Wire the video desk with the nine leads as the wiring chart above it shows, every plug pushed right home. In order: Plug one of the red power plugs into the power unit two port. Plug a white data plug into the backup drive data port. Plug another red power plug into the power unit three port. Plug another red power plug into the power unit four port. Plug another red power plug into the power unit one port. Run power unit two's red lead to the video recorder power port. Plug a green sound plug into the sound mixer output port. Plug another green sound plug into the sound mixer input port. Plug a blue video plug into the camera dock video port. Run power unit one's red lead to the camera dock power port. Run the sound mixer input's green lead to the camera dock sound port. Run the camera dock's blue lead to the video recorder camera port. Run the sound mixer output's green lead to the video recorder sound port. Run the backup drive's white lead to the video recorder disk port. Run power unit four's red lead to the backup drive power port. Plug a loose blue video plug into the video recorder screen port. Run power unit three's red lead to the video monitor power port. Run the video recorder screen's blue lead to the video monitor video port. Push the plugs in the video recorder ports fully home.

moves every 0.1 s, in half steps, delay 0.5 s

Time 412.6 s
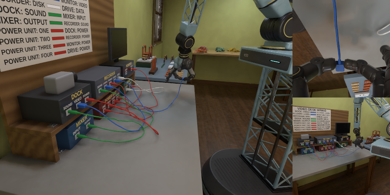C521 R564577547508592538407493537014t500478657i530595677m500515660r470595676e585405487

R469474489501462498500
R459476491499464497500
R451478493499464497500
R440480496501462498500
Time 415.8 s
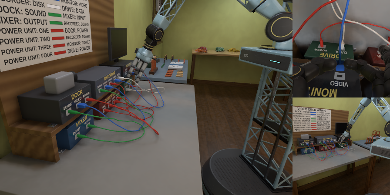C521 R488571544462592509484503401013t500478658i530591678m500515661r470591678e584415540

R485498503
R483500502499496502500
R477498503499494502500t500511494m500481489r500501500
R476500502500494500500t500513494m500477486
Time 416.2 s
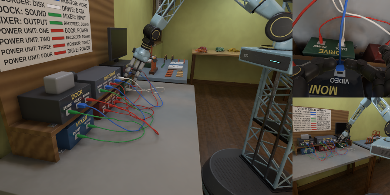C521 R482570545462592508484502401013t500478658i530593677m500515661r470593677e584419546

R476502498t500514493m500474483
R478502499t500516492m500471481
Rt500518490m500469478
Rt500519489m500467477
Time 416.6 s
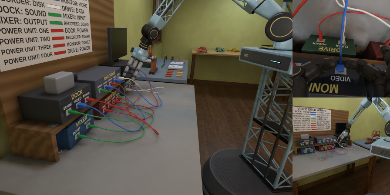C521 R480570546461592507486501401014t500479657i530594677m500516661r470594676e584421548

hold
hold
R500502500
R516502496
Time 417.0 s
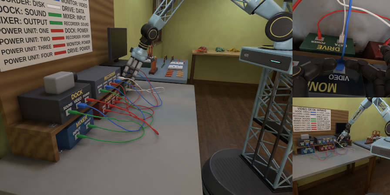C521 R479570545461592506487502401015t500479657i530594676m500516661r470595676e583421548

R532504493500498500500
R539500492t500517491i500498501m500472482r500498501
R525498493t500514493i500494502m500477486r500494502
R508500498t500510495m500482490
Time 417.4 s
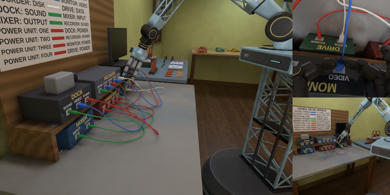C521 R479570545461592506487502401014t500478657i530594676m500516661r470595676e583420547

Ri500499500m500483491r500498501
Rt500510495i500503499r500502499
hold
Ri500503499r500503499
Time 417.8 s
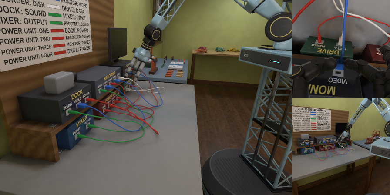C521 R485570544460592506488502401014t500478658i530593677m500516661r470594677e585416544

hold
R501498498
hold
hold
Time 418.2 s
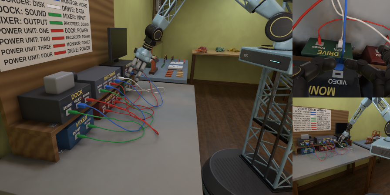C521 R486570544461592506488502401014t500478658i530591678m500516661r470591678e585416544

hold
hold
R487500502502498501500
R477500503505496503500
R475500504503496502500
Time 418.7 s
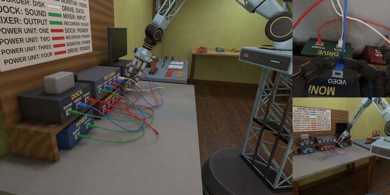C521 R486570543461592506488502401014t500478658i530593677m500516661r470594677e585416544

R479498504501496503500
R484498507501498503500
R486500501
R482500499
R481500505
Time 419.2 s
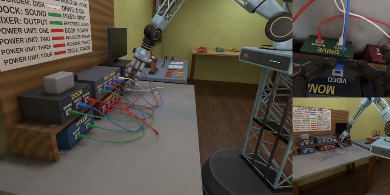C521 R482570544460591507490504401014t500478658i530593677m500516661r470594677e583418543

R481500505t500512494i500501499m500480489r500501499
R484500504t500514493m500477487
Rt500516491m500475484
R492500502t500518490m500472482
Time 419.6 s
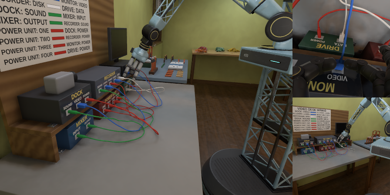C521 R479570544459591507491504400015t500478658i530593677m500516661r470594677e583420545

Rt500519488m500469479
Rt500520488m500468478
Rt500515492m500475485
R495500501t500505498m500490496
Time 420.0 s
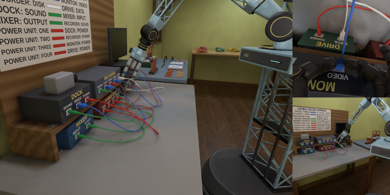C521 R477570545459591507491504400014t500478658i530594676m500516661r470594676e582421546

R497500501t500499500m500499500
Rm500501500
Rt500499500
R499500502t500499500m500501500
Rt500497500i500502499m500503500r500502499
Rt500494500i500511495m500507499r500510495
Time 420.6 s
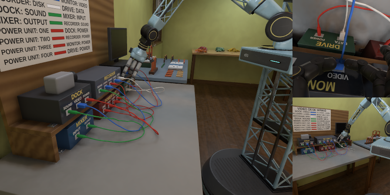C521 R477570545458591507491504400015t500478658i530594676m500516661r470594676e582420545

Ri500520489r500517491
Rt500498500m500503499r500521487
R500500500t500501500i500515490r500516489
R502498501t500503500i500511492m500499500r500512491
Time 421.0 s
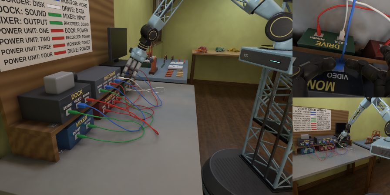C521 R477570545458591507492504400018t500477658i530594676m500518661r470595676e582421545

R508486498i500509493r500505496
R517470494t500502500i500506495m500498500r500506495
R525450480498500499500m500497499r500503497
R527442465497502498500t500505498i500497502m500491496r500498502
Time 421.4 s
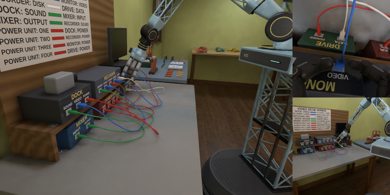C521 R477570545459591507491504400029t500472658i530613666m500524660r470614665e582421545

R509462436491504495500t500502500i500501499m500499500r500501499
R486490411488506493500t500503499i500499501m500495498r500499501e489510496
R474502400486506492500t500500501i500503498m500504502r500503498e477520496
R476494401485506494500e477518492
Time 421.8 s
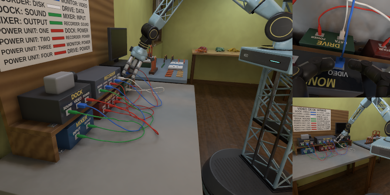C521 R480566544459591507491504400025t500475658i530623658m500522660r470623658e586416545

R477498406487506495500e473518482
R473520418490504497500m500501501e463528476
R471540449e461536484
R475544483497500501500e466538495
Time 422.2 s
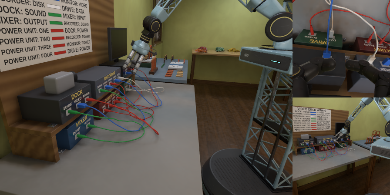C521 R480560530462592502488498401017t500477657i530623658m500517658r470623658e586415543

R487530502
hold
hold
R501498498500500500500
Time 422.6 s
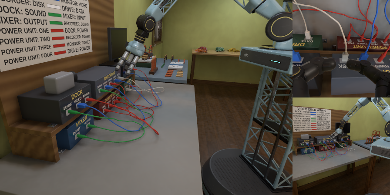C521 R475561512465593497484491402021t500477658i530625657m500521660r470625657e581418540

R500500500
hold
hold
hold
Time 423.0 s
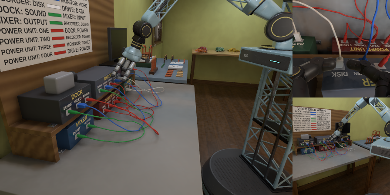C521 R472567510465593496484489402021t500477658i530625657m500521660r470625657e577423539

R500514500
R500524500
R500520500
hold
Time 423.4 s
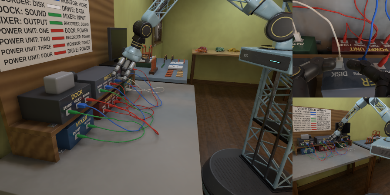C521 R472567510465593496484489402021t500477658i530625657m500521660r470625657e577423539

hold
hold
R504508500
R511514501t500502500m500498500
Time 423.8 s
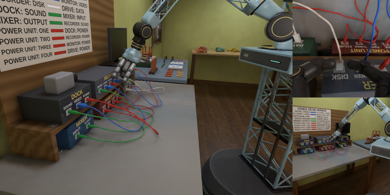C521 R472570510465593496484489402021t500477658i530625657m500521660r470625657e575425538

R509512500t500505500m500495500
R500504500m500495500
Rt500504500m500495500
R497500501t500503500
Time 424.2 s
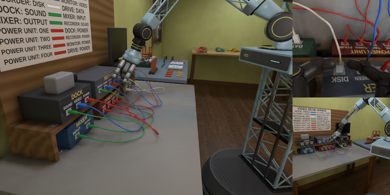C521 R472571510465593496484489402021t500477658i530625657m500521660r470625657e575425538

R497500501t500500499m500497499
R497500501t500505497i500497502m500489494r500497503
R497498501t500502500i500500499m500499500r500499500
R495498501t500503499i500499500m500496498r500499501
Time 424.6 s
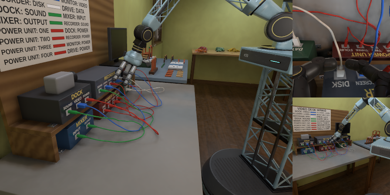C521 R473573511465593496484489402012t500481658i530625657m500516660r470625657e575425538

R492496502t500504498i500493505m500494497r500494505
R489498503t500503499m500494498r500492506
R485496503t500502500i500492506m500496499r500492506
R482496503t500501500i500493505m500498500r500492506
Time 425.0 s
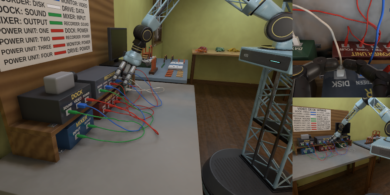C521 R473573511465593496484489402005t500483657i530624658m500511659r470624657e575426538

R483496506r500492505
R485496505m500499500
R496498502t500499501i500502499m500501501r500500499
R506498501t500496501i500507495m500505501r500511493
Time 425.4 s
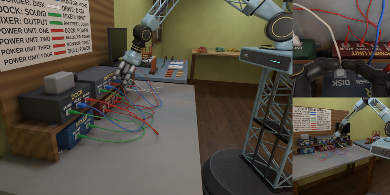C521 R472573511465593496484489402002t500485656i530618662m500510658r470618662e574426538

R509500500t500495501i500509494m500507501r500516489
Rt500495501i500508494m500506501
Ri500507495r500505495
hold
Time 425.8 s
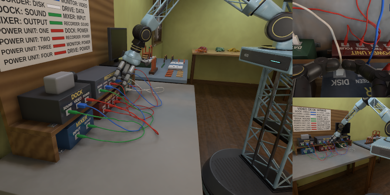C521 R472572510465593496484489402003t500485657i530611666m500511658r470608669e574426538

R503498499r500503497
R508486498
R513472494502500501500t500499500m500501500
R513462477504500505500t500496500m500505500
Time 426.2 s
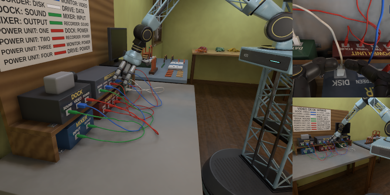C521 R473572511464593496484489402014t500480658i530621660m500518660r470623659e575425538

R507460456507502508500r500505496e511452428
R489466434510502510500m500503500e499464412
R474480425512500511500r500502498e488486420
R470510448509500508500e477510436
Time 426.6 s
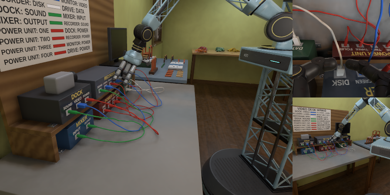C521 R473571511465593496484489402016t500479658i530625657m500518660r470621660e575424538

R474532481e472522456
R485528498e481518477
R495510501e493506492
Re499500497
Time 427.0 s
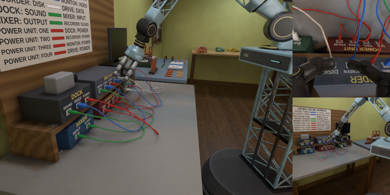C521 R474563502459591500484493402024t500476658i530624657m500523660r470625657e578416525

hold
R500502500
R500512500
R500522500
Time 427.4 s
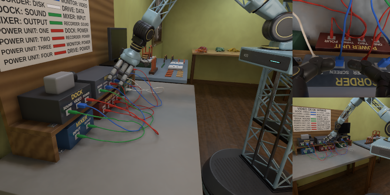C521 R468567496457590504484496401024t500475658i530624657m500523660r470625657e573419516

R500518500
hold
hold
hold
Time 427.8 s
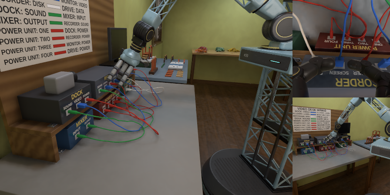C521 R469568496456590504484496401024t500475658i530624657m500523660r470625657e572419516

hold
R504508500
R510514503t500502500m500498500
Rt500505500m500495500
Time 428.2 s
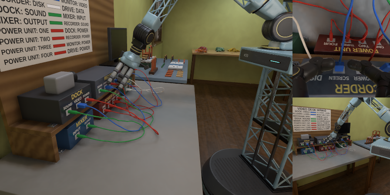C521 R469570496456590504484496401024t500475658i530624657m500523660r470625657e571420514

R501504503t500505500
R497502501m500495500
Rt500503500m500496500
R496498500502500501500t500503500m500497500
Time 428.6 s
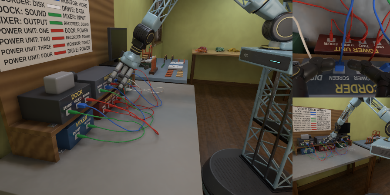C521 R469572496456590504484496401024t500475658i530624657m500523660r470625657e571421513

Rt500501499m500497498r500499501
R496500500t500505497i500497503m500489495r500495505
R496500502t500501500i500500499m500499500r500500499
R492498502t500503499i500499501m500496499r500499500
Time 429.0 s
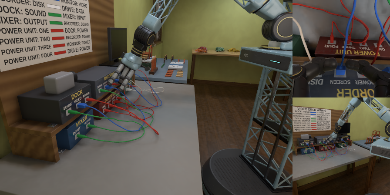C521 R470573496456590504484496401014t500480658i530624657m500517660r470625657e571421513

R488496500498500499500t500500502i500503497m500505503r500504496
R484496500i500505495r500501499
R482496503t500499502i500505495m500505503r500505495
R482496503i500506494m500505503
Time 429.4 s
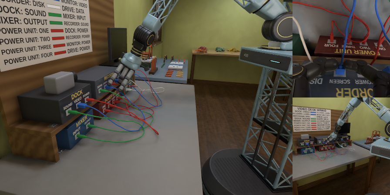C521 R469573497456590505484497401004t500483657i530623658m500511658r470623659e570421512

R485496503501500503500t500496502i500506493m500506503
R495496501t500493502i500506493m500510503
R506498497t500493502i500506493m500510503r500503497
R508500498t500494501i500506493m500510502e502498504
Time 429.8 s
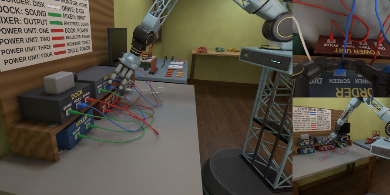C521 R468572496457590504484497401005t500484657i530622659m500512659r470620661e570422514

Ri500506492m500501500r500503497e500502512
Rt500500499i500503497m500497499r500506495
Rt500501500i500502498m500495499r500507494
R501498498t500502500r500505495
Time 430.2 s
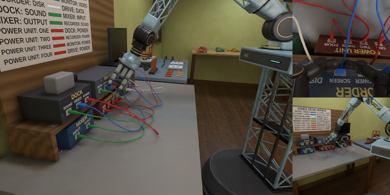C521 R468572497456589504484497401009t500482658i530624658m500515659r470620661e571421512

R508486498i500502498m500498499r500503497
R513474494t500501500i500502498
R515462478502498501500i500502498r500501499
R509458459503494502500
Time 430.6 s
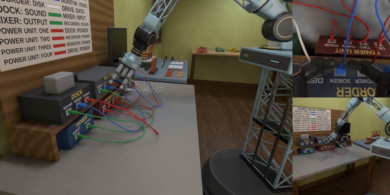C521 R469572496456589504484497401020t500478658i530625657m500521661r470620661e571421513

R491466435504492505500i500502498
R474482425506492506500
R468512447504494505500
R473532478
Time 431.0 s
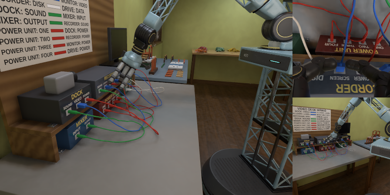C521 R471568495455589504484497401016t500479658i530624658m500519660r470625657e574417512

R486528501
R495512501
R501500498500498500500
hold
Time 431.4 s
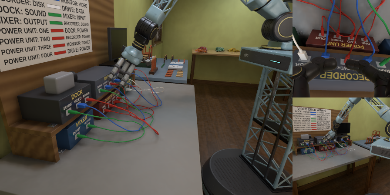C521 R468563482452588505490500401016t500479658i530623658m500518660r470625657e573416503

hold
R500512500
R500522500
R500520500
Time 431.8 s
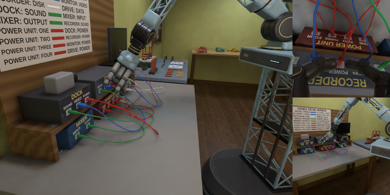C521 R465567481452587505490500400016t500479658i530623658m500518660r470625657e571419501

hold
hold
hold
hold
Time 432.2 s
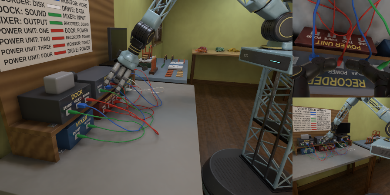C521 R465569481452588504491500400016t500479658i530623658m500518660r470625657e570420500

hold
R502506501500500496500
R503508502499500490500t500502500i500501499m500498500
Rt500505500m500495500
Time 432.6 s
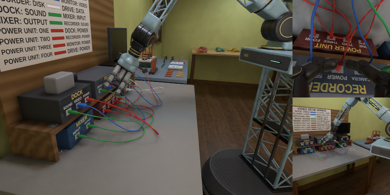C521 R465571481452588504491500400016t500480658i530623658m500518660r470625657e570421499

R499502502
R498502499t500501499m500497499
R497502501t500506496i500499500m500489494r500495504
R496500502t500512493i500496503m500481488r500493506
